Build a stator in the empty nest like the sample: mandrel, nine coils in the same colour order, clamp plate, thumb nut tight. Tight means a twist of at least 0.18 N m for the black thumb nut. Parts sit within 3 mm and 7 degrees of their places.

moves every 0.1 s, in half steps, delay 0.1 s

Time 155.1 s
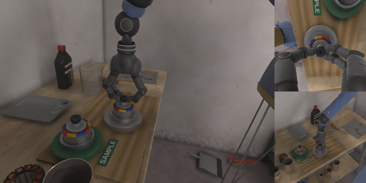C526 R492575389500600499406500534020t500477658i515520660m485518659e542406446

R501496497500556500500t500505498i500494498m500496499e478566578
R501498497500578500500t500504498i500495498m500497499e479570575
R501498497502592499500t500505498i500494498m500496499
R500498496502598499500t500507497m500496498
R500498496502600499500i500494497
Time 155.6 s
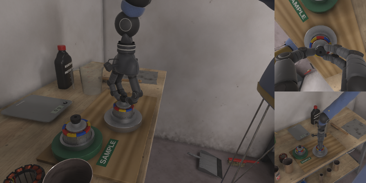C526 R492575389500600499439500579020t500476658i515519660m485517659e538418461

R500498496500600500500
R499498498501600502500
R499496498503600501500e492532521
R499498498502600499500
R499498498500600500500e492536521
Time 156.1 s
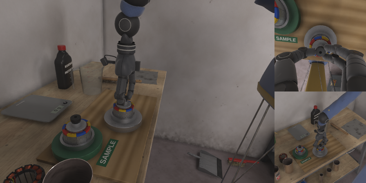C526 R492575389499600500526500597019t500477658i515519660m485517659e536428469

R499498498500600500500
R500498500500600500500
R500498500500600500500e495532518
R500496500502600499500
R500498500502600499500
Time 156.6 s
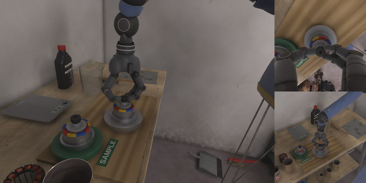C526 R492576389500600500593500538019t500477658i515519660m485518659e534437475

R500498500500598500500
R501498502500594500500e497532517
R503498501502592499500e498512505
R503496501502592499500e498512505
R503498501500594500500e499522512
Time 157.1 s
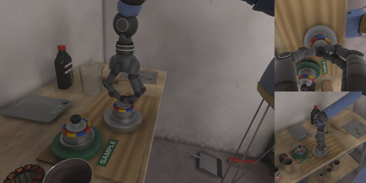C526 R491576389500600500588500452019t500477658i515519660m485518659e533444478

R504498500500598500500
R504498500500600500500
R504498500500600500500e498532514
R504498498500600500500
R504498498502600499500
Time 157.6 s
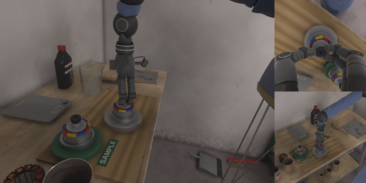C526 R491576389501600499517499402019t500478658i515520660m485518659e533450482

R505498498502600499500e497528508
R505498496500600500500
R503496497501600502500
R503498497500600500500e499532512
R503498497500598500500e499514503
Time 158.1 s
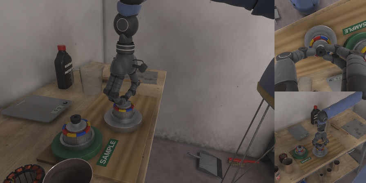C526 R492576390500600499432500427019t500478658i515520660m485518659e532458485

R503498497500590500500e502472490
R502498495502578499500e501466488
R502496495500548500500
hold
hold
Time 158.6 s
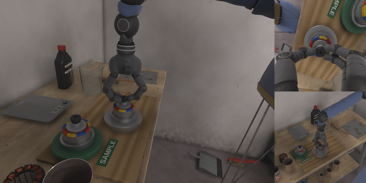C526 R492576389500600499400500491019t500478658i515520660m485518659e533455484

Rt500505498m500497499
Rt500504499i500495498m500498500
hold
Rt500502499i500497499m500499499
Rt500500499i500499500m500500499
R501498497502496499500t500499500i500501500m500501500
R501498497502492499500t500498500i500503500m500503500
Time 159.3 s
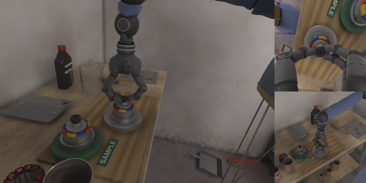C526 R492576389500600499400500491021t500476658i515520660m485519659e533455484

R503498497500476500500t500497500i500504500m500504500
R503498497500452500500t500495500i500506499m500506500e502488499
R502498499500428500500t500496500i500504500
R502498499500412500500t500499500m500504501e502474490
R501498497500404500500
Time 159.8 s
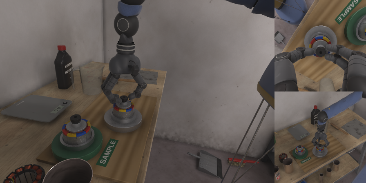C526 R492576389501600499413500451032t500471659i515526660m485525659e533453483

R499496498501402502500
R499498498500402500500e503474492
R502498499500402500500
R501496497500400500500e502470486
R501498497500400500500
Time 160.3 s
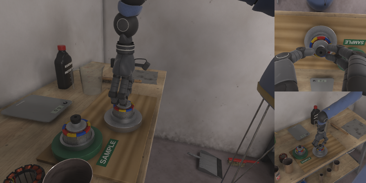C526 R492576390500600500484500401032t500472659i515526660m485526660e533445479

R500498496500402500500e503470483
R501498497500402500500
R501496497500402500500e504468480
R501496497500400500500
R501498497500400500500e504470479
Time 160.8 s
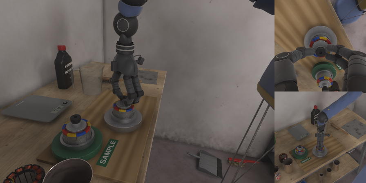C526 R492576389500600500569500427032t500472659i515526660m485526660e534436474

R500498496500398500500
R501498497500396500500e505468476
R501496497500396500500
R503496497498398501500e506468475
R503498497498398501500
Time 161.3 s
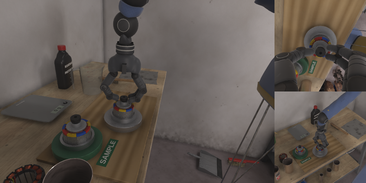C526 R491576389500600501599500513032t500472659i515526660m485526660e536427468

R503498497500396500500
R503498497500396500500e505470467
R503498497500400500500e504480479
R503496497500410500500e496522520
R504498498500428500500e490542537
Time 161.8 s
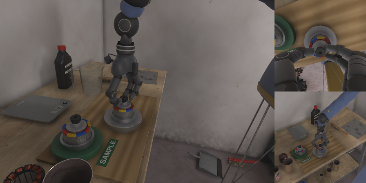C526 R492576389500600501548500587032t500472659i515526660m485526660e538418460

R501500502500462500500
R501498497500488500500
hold
R502496495
Rt500507500i500495500m500495500
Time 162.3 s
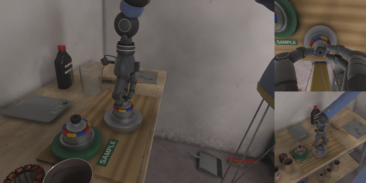C526 R492576389500600500525500597032t500472659i515526660m485526660e537423465

hold
Ri500495500m500495500
Rt500498500i500495500m500495500
Ri500495500m500495500
Ri500500499m500495500
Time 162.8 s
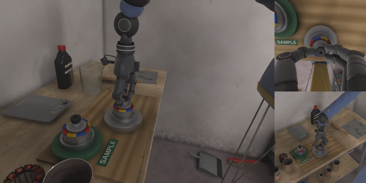C526 R492576389500600500525500597023t500475659i515520661m485520660e537423465

Rt500502499i500499499m500499499
Rt500508497i500496498m500497498
Rt500510495i500493497m500495496
Rt500506497i500495498m500496498
R502498499500504500500t500506497i500495498m500495498
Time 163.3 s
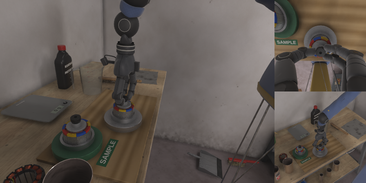C526 R492576389500600500525500597019t500477658i515519660m485518660e537423465

R502496499500518500500t500507496i500494497m500494497
R501498497500538500500t500508496
R501498497500562500500t500509496i500493497m500493497
R501496497500580500500t500510496
R501498497500592500500t500511495i500492496m500492496e493534523
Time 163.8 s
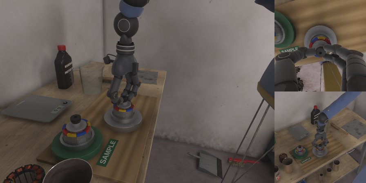C526 R492576389500600500557500582019t500477658i515518659m485518659e536426467

R502498499501598502500i500491496m500491496
R502496499503600501500
R502498499502600499500t500513494i500489495m500489495e492538521
R501498497500600500500i500490496
R501496497500600500500e494536520
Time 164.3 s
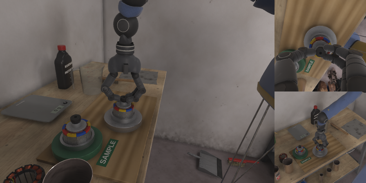C526 R492576389500600500600500507018t500477658i515517659m485518659e534435473

R502498499500600500500
R502498499500602500500e497532517
R502498499502602499500
R502498499502600499500
R501498497500600500500
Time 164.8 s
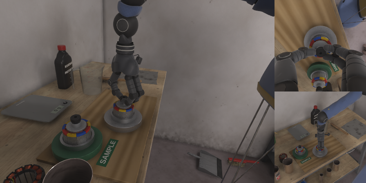C526 R492576389501600500565500424018t500478658i515517660m485518660e533443478

R502498499501600502500e497536519
R502498499500600500500
R501498497502602499500e497530512
R501498497502600499500e497524508
R501498497500592500500i500489494e501494497
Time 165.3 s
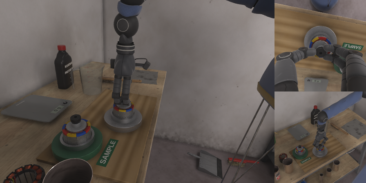C526 R492576389501600500479500402018t500478658i515517660m485518660e533452483

R499498498500582500500e503486497
R500498500500554500500
hold
R499498498500506500500
hold
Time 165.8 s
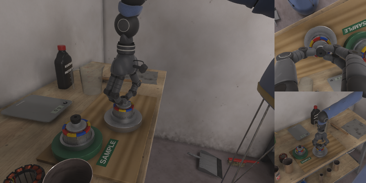C526 R492576389500600499437499423017t500478658i515517659m485519660e533451483

hold
R499498498502518499500
R499498498502536499500
R499498498500544500500e501500502
R498496501500542500500i500493496m500487494e504474494
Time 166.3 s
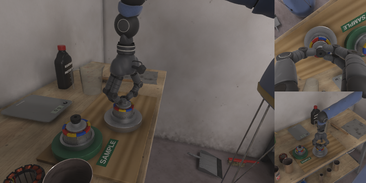C526 R492576389500600500425500434016t500478658i515514658m485519660e533453482

R499496503500528500500
Re503490501
hold
Rt500512494i500495497
Rt500509496i500496498m500489495
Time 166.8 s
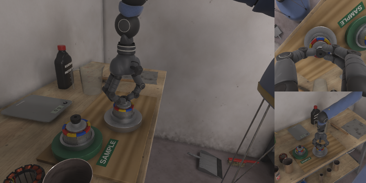C526 R492576389500600500416500446016t500478658i515513658m485520660e533448481

R497496503t500503499i500499500m500496499
R497494503t500499500i500501500m500501500
R497492503t500498500i500502500m500502500
R497490503t500497499i500503499m500503499
R497484503t500496500i500504499m500503500
R499472503t500489500i500515500m500511500
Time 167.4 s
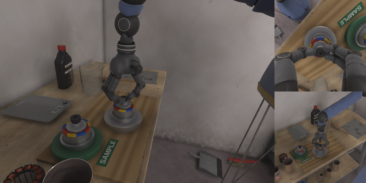C526 R492575389500600500415500447023t500475658i515517660m485523660e533448481

R500450500t500486506i500527508m500516508
R503432497t500487509i500524510e516458502
R502420495i500512508m500509507e518450501
R503420497i500501503e518454501
R501430497t500498501i500497500e516462502
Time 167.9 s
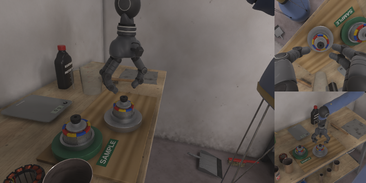C526 R492560390500600499415499447061t500459667i515543669m485540669e537439482

R501448497t500498501e516458493
R501472497t500500499e511466491
Rt500501500e502488495
R501496497t500501499
hold
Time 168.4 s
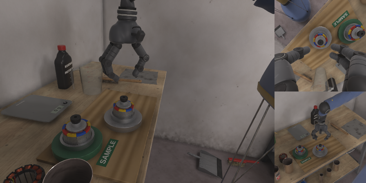C526 R492551389500600499415500447061t500458668i515541669m485541669e540430481

R501498497
hold
hold
hold
hold
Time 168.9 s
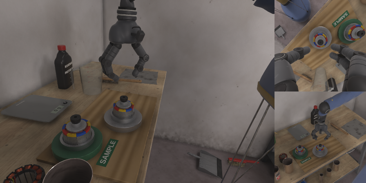C526 R492551389500600499415500447060t500458667i515541669m485541669e540430481

hold
hold
hold
hold
hold
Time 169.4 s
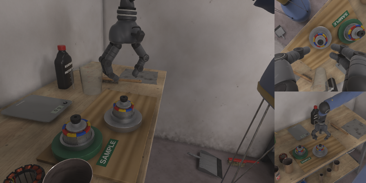C526 R492551389500600499415500447060t500458667i515541669m485541669e540430481

done
